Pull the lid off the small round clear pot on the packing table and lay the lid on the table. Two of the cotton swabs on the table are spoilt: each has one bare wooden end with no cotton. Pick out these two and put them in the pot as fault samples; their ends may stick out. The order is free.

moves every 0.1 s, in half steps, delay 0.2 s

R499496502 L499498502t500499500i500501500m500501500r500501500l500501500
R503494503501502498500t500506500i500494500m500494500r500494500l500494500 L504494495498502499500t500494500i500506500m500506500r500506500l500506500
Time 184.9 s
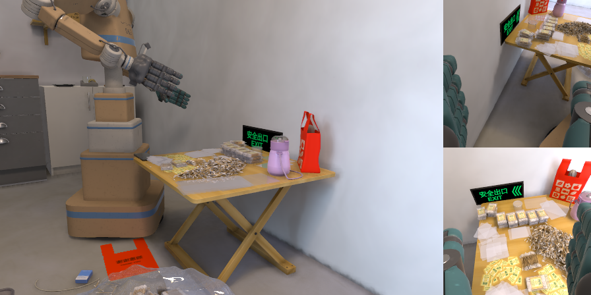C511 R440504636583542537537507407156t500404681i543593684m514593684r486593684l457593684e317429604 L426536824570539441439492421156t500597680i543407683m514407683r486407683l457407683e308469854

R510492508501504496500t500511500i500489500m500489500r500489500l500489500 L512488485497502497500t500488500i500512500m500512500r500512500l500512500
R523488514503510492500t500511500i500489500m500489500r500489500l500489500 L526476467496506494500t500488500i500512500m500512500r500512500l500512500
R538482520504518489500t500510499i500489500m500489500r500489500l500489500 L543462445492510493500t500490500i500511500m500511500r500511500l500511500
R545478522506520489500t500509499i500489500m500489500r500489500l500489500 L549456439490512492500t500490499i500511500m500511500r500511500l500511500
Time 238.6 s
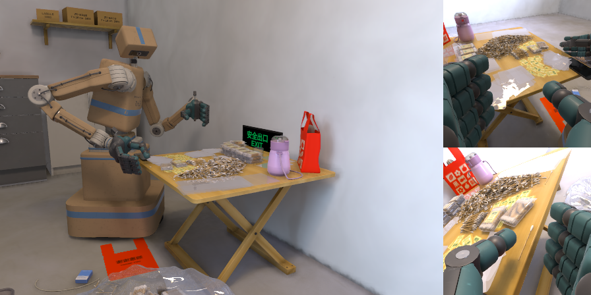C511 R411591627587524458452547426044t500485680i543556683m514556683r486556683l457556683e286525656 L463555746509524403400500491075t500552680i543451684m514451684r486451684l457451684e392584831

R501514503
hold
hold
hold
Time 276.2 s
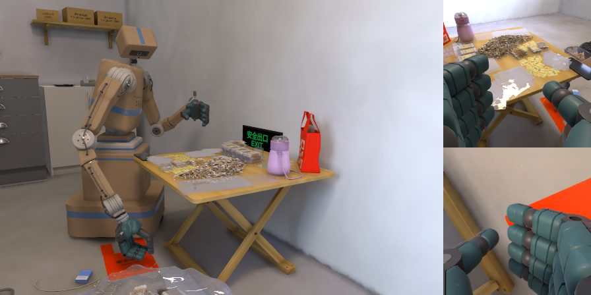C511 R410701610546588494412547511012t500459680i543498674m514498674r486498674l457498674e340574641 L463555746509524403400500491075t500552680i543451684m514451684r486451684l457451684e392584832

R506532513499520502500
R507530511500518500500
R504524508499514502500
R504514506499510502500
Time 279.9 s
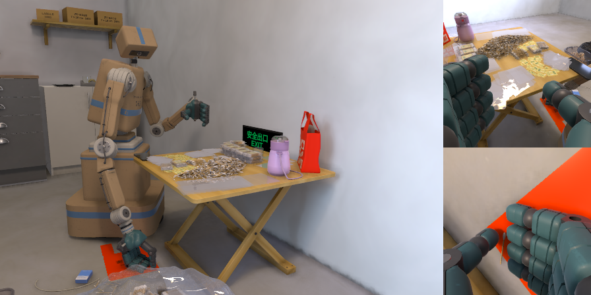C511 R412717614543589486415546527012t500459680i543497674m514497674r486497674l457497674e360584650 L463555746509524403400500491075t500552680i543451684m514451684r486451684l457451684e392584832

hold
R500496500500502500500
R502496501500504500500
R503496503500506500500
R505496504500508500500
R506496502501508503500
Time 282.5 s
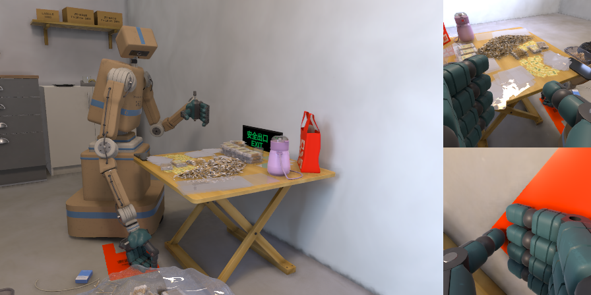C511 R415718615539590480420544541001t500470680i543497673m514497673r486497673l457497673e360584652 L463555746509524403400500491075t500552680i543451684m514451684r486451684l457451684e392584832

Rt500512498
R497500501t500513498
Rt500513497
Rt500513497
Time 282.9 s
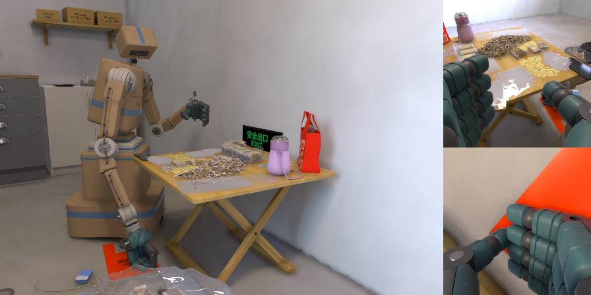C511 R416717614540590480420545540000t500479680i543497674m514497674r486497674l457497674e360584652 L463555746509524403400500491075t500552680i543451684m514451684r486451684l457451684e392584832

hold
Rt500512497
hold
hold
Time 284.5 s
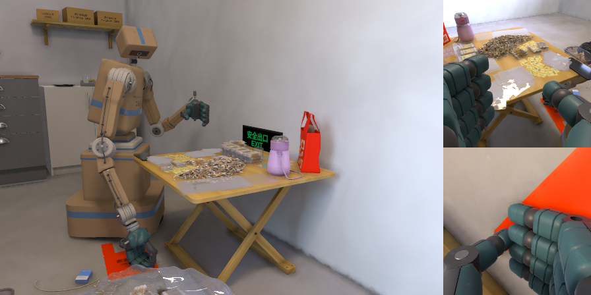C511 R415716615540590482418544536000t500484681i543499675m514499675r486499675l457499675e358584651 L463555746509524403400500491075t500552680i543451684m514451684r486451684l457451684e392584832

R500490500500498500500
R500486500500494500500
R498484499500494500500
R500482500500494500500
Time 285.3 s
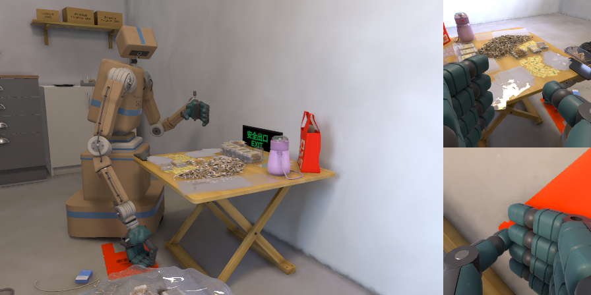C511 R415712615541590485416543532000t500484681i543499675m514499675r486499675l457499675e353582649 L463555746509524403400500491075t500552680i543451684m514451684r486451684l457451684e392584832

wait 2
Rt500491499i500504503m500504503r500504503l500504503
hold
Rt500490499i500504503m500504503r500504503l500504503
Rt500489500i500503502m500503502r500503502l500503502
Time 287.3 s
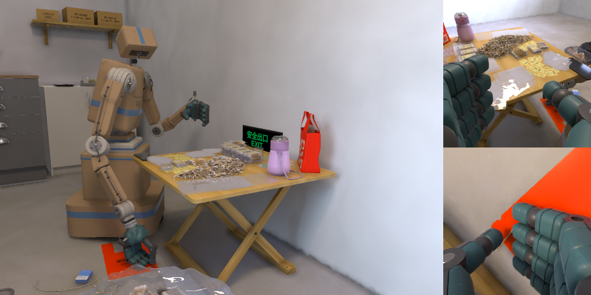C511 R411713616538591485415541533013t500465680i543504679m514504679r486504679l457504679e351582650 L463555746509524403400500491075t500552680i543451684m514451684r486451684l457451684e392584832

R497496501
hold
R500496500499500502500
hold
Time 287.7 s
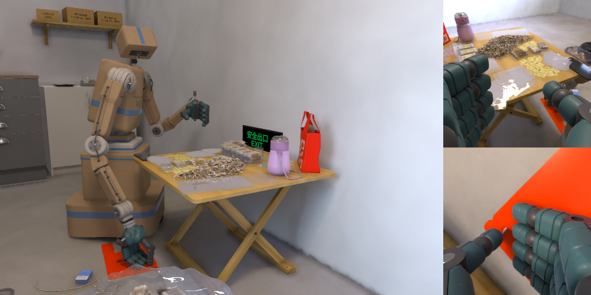C511 R409714617537592485415540534013t500465680i543504679m514504679r486504679l457504679e350582650 L463555746509524403400500491075t500552680i543451684m514451684r486451684l457451684e392584832

hold
Ri500493495m500493495r500493495l500493495
Ri500491495m500491495r500491495l500491495
Ri500492495m500492495r500492495l500492495
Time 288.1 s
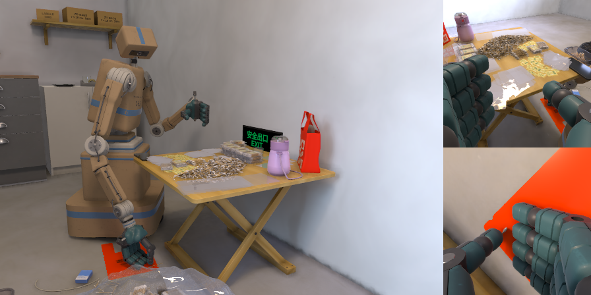C511 R409714617536592485414539534013t500465680i543504679m514504679r486504679l457504679e350581650 L463555746509524403400500491075t500552680i543451684m514451684r486451684l457451684e392584832

Ri500494496m500494496r500494496l500494496
Ri500496496m500496496r500496496l500496496
hold
Ri500497497m500497497r500497497l500497497
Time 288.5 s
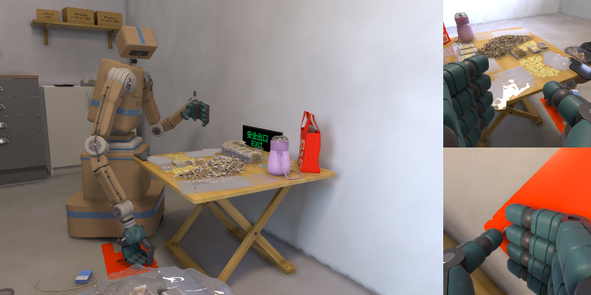C511 R409714617536592485414539534004t500465680i543495673m514495673r486495673l457495673e350581650 L463555746509524403400500491075t500552680i543451684m514451684r486451684l457451684e392584832

Ri500497496m500497496r500497496l500497496
hold
Ri500498497m500498497r500498497l500498497
hold
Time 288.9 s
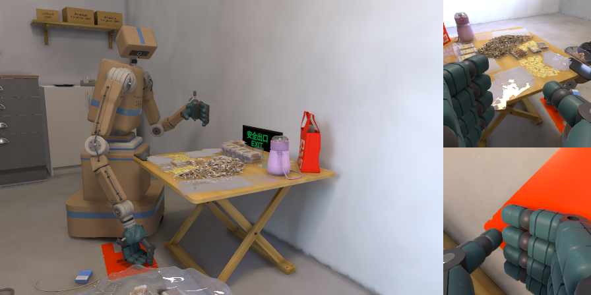C511 R409714617536592485414539534000t500465680i543490667m514490667r486490667l457490667e350581650 L463555746509524403400500491075t500552680i543451684m514451684r486451684l457451684e392584832

hold
R513498505500496500500
R527498507502492501500
R539498509501488503500
R541500510501486504500
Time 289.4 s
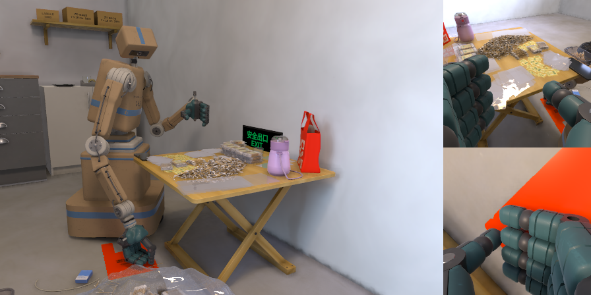C511 R411714618536592486414539532000t500465680i543489666m514489666r486489666l457489666e350582650 L463555746509524403400500491075t500552680i543451684m514451684r486451684l457451684e392584832

R538502511501488503500
R527506507501490503500
R514510503
R508510501500498500500
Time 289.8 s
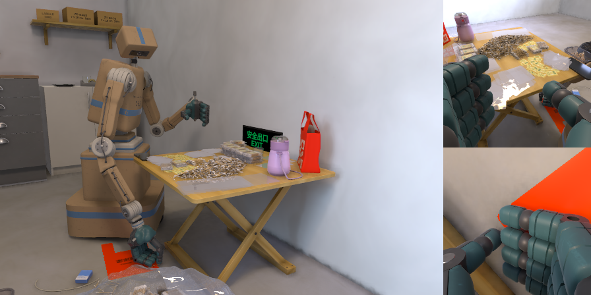C511 R419715620535593490410536524000t500465680i543489666m514489666r486489666l457489666e358583650 L463555746509524403400500491075t500552680i543451684m514451684r486451684l457451684e392584832

R499506502
hold
hold
hold
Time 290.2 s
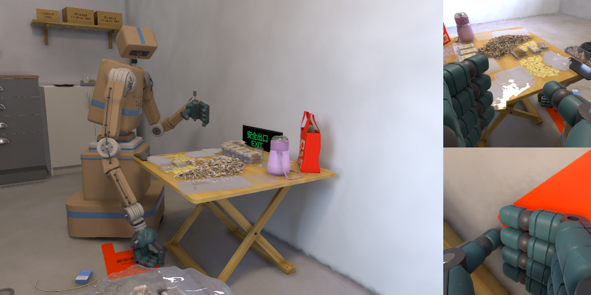C511 R421717620535593491409536523000t500465680i543489666m514489666r486489666l457489666e364584650 L463555746509524403400500491075t500552680i543451684m514451684r486451684l457451684e392584832

R500498500
R500500500
R500500500
R500500500
R500496500
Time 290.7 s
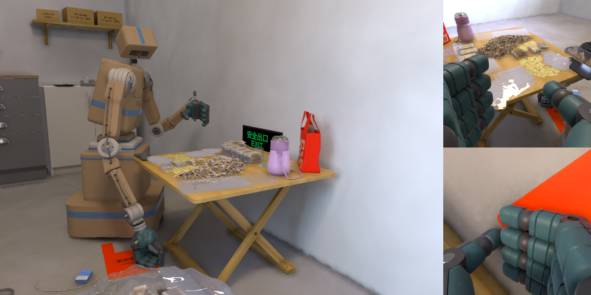C511 R421718620535593491410536523000t500465680i543489666m514489666r486489666l457489666e364584650 L463555746509524403400500491075t500552680i543451684m514451684r486451684l457451684e392584832

Rt500499501
hold
hold
R500496500
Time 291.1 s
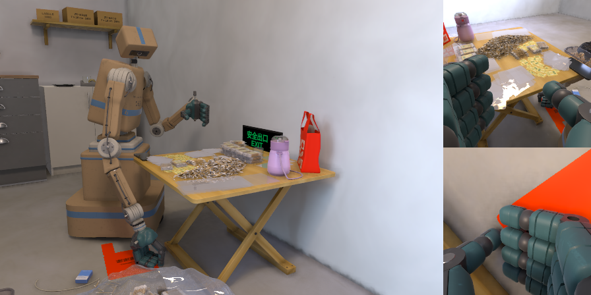C511 R421718620535593491410536523000t500465681i543489666m514489666r486489666l457489666e365584650 L463555746509524403400500491075t500552680i543451684m514451684r486451684l457451684e392584832

hold
R499496502t500500499
R498496506
R495496509
R494496511
R492496510
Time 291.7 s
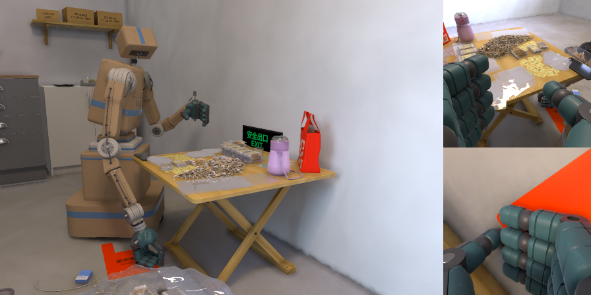C511 R420718621535593491409536523000t500465680i543489666m514489666r486489666l457489666e363584651 L463555746509524403400500491075t500552680i543451684m514451684r486451684l457451684e392584832

R492494512
R492494512
R492496510
R492496510
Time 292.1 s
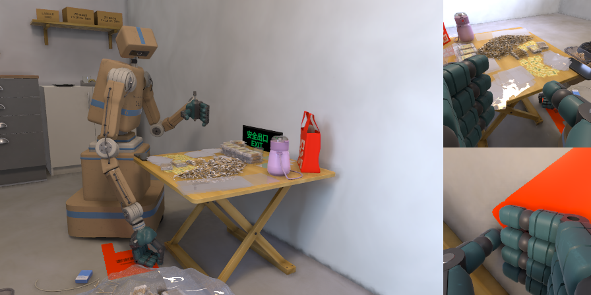C511 R419718623535593491409536523000t500465680i543489666m514489666r486489666l457489666e360584652 L463555746509524403400500491075t500552680i543451684m514451684r486451684l457451684e392584832

R490496509
R490496509
R493496508t500500501
R491496507
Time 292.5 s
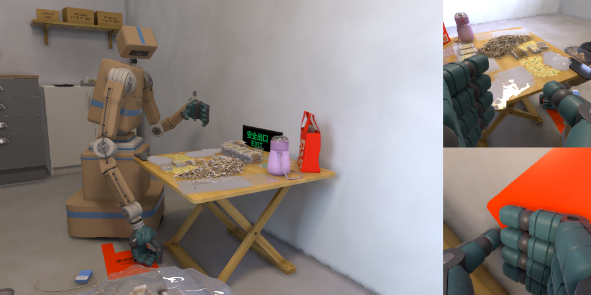C511 R417718625535593491409536523000t500465680i543489666m514489666r486489666l457489666e358584653 L463555746509524403400500491075t500552680i543451684m514451684r486451684l457451684e392584832

R491496507
R492498506t500501500
Rt500502500
R497496501
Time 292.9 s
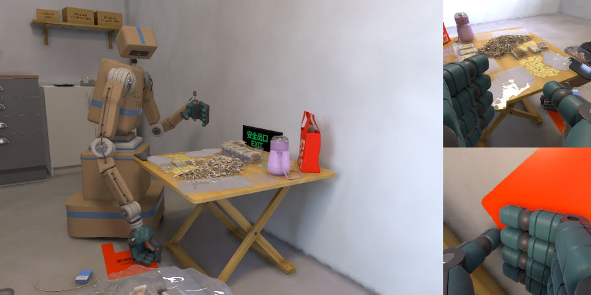C511 R415718627535593491409536523000t500464681i543489666m514489666r486489666l457489666e356584653 L463555746509524403400500491075t500552680i543451684m514451684r486451684l457451684e392584832

Rt500503500
Rt500503499
Rt500502499
R502492501t500501499
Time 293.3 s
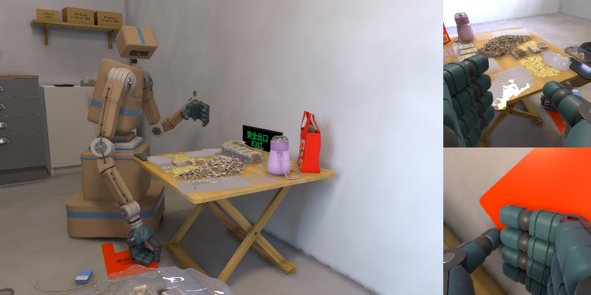C511 R415718627535593491409536523000t500465681i543489666m514489666r486489666l457489666e355584654 L463555746509524403400500491075t500552680i543451684m514451684r486451684l457451684e392584832

R503484499t500500499
R503480497t500498500
R503478492
R495480485501502498500
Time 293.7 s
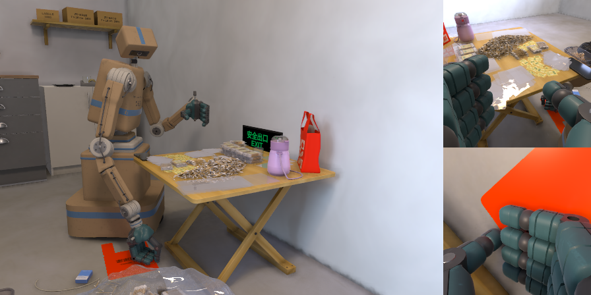C511 R415716627535593491409536523000t500467680i543489666m514489666r486489666l457489666e354584653 L463555746509524403400500491075t500552680i543451684m514451684r486451684l457451684e392584832

R487486476499504497500
R483492471499506497500
R481496470499506496500
R482496473499504496500
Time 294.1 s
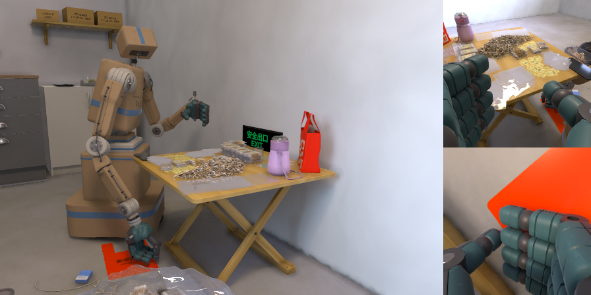C511 R414713624535593490410537524000t500466680i543489666m514489666r486489666l457489666e350582651 L463555746509524403400500491075t500552680i543451684m514451684r486451684l457451684e392584832

R485496478499504497500
R492496487
R498496495
R501496498
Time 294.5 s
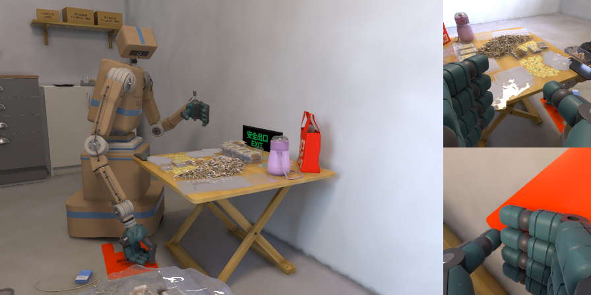C511 R410713618537592489412539527000t500465680i543489666m514489666r486489666l457489666e350581649 L463555746509524403400500491075t500552680i543451684m514451684r486451684l457451684e392584832

hold
Ri500505505m500505505r500505505l500505505
Ri500508506m500508506r500508506l500508506
hold
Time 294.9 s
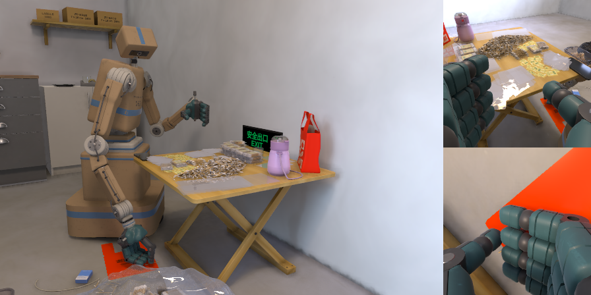C511 R410713617537592489412539528000t500465680i543490666m514490666r486490666l457490666e350581649 L463555746509524403400500491075t500552680i543451684m514451684r486451684l457451684e392584832

Ri500506505m500506505r500506505l500506505
Ri500504504m500504504r500504504l500504504
Ri500504503m500504503r500504503l500504503
Ri500504503m500504503r500504503l500504503
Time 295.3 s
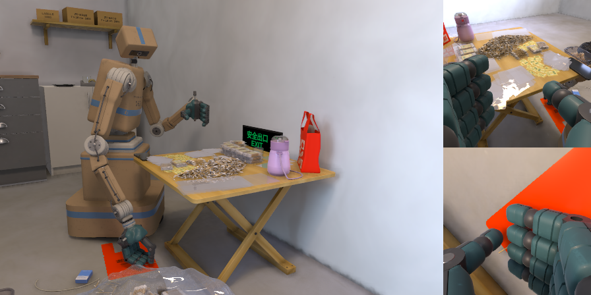C511 R410713617537592489412539528006t500465680i543498673m514498673r486498673l457498673e350581649 L463555746509524403400500491075t500552680i543451684m514451684r486451684l457451684e392584832

Ri500504503m500504503r500504503l500504503
Ri500503503m500503503r500503503l500503503
hold
Ri500501502m500501502r500501502l500501502
hold
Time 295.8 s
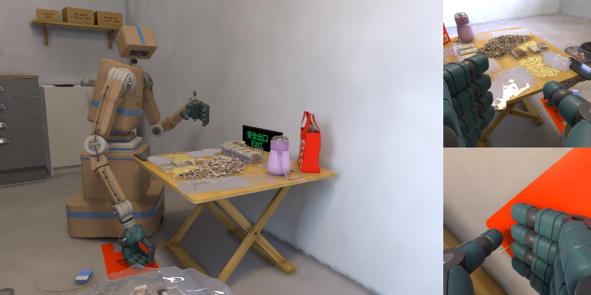C511 R410713617537592489412539528012t500465680i543503678m514503678r486503678l457503678e350581649 L463555746509524403400500491075t500552680i543451684m514451684r486451684l457451684e392584832

hold
Ri500496497m500496497r500496497l500496497
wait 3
Ri500499499m500499499r500499499l500499499
hold
hold
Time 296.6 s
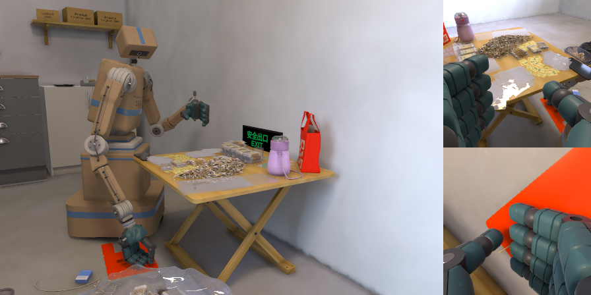C511 R410713617537592489412539528008t500465680i543500676m514500676r486500676l457500676e350581649 L463555746509524403400500491075t500552680i543451684m514451684r486451684l457451684e392584832

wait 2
R500498511
R500500523
R500502532500498500500
R500502532
R502502530499498497500
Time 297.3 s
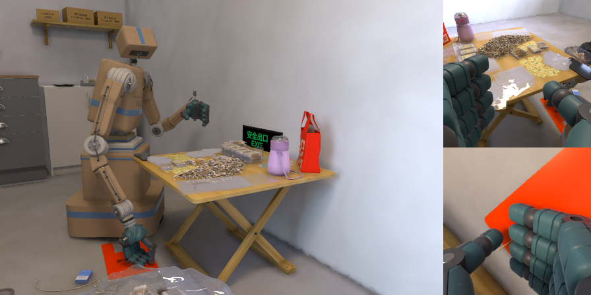C511 R410713620537592489412539528008t500465680i543500676m514500676r486500676l457500676e349581650 L463555746509524403400500491075t500552680i543451684m514451684r486451684l457451684e392584832

R502504524499498497500
R500508511500498500500
R503508499
R505502491
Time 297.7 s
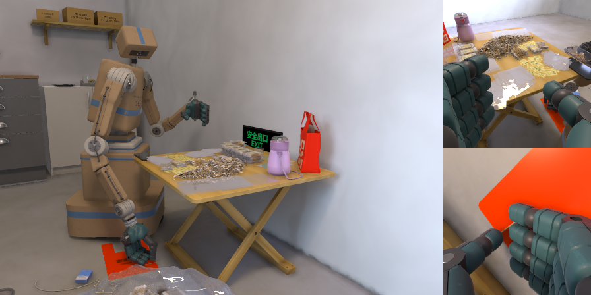C511 R410715626538592489412540526008t500465680i543500676m514500676r486500676l457500676e348583654 L463555746509524403400500491075t500552680i543451684m514451684r486451684l457451684e392584832

R506498489
R504498489500502500500
R506498489500504500500
R507496487500504500500
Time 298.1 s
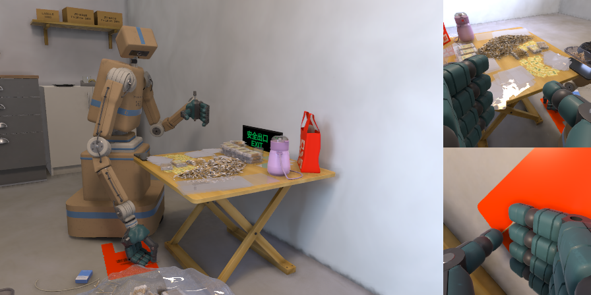C511 R411716625538592489412539526008t500465680i543500676m514500676r486500676l457500676e351583653 L463555746509524403400500491075t500552680i543451684m514451684r486451684l457451684e392584832

R507496487
R506496489500504500500
R506496489
R506498489498502499500
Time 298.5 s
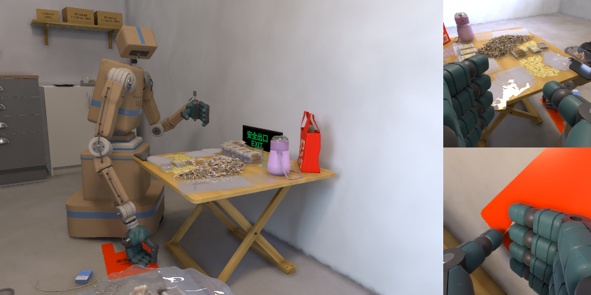C511 R412716622538592489412539528008t500465680i543500676m514500676r486500676l457500676e353583652 L463555746509524403400500491075t500552680i543451684m514451684r486451684l457451684e392584832

R508498490498504499500
R510496491500504500500
R510496491500504500500
R510496491
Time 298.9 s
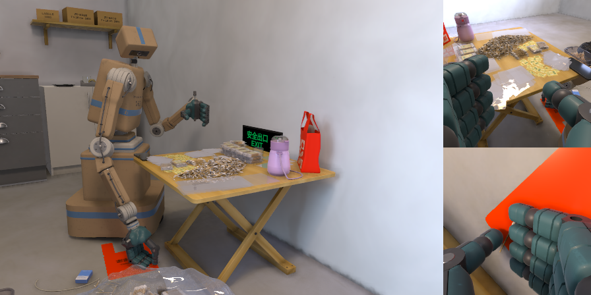C511 R414717620537592487413540530008t500465680i543500676m514500676r486500676l457500676e356583651 L463555746509524403400500491075t500552680i543451684m514451684r486451684l457451684e392584832

R507496492500502500500
R510496491500504500500
R511498493
R511496493500502500500
